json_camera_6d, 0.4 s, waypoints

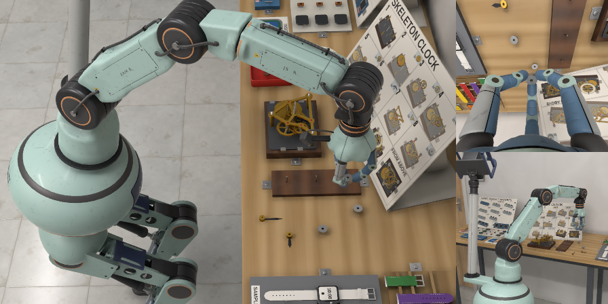R 249 51 1526, 4 66 75, 55 -64 54, 14, tips 0 -16 146, 13 7 147, -13 8 146. Base. Camera 1315, -4 -66 -75
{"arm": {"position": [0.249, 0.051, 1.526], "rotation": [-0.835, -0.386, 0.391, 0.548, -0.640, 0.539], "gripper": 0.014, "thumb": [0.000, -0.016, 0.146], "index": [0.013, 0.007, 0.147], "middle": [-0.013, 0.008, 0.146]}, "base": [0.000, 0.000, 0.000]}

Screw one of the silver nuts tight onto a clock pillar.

{"arm": {"position": [0.221, -0.020, 1.590], "rotation": [-0.968, 0.212, -0.135, -0.248, -0.719, 0.649], "gripper": 0.001, "thumb": [0.000, -0.008, 0.142], "index": [0.003, 0.001, 0.141], "middle": [-0.003, 0.002, 0.141]}, "base": [0.000, 0.000, 0.000]}
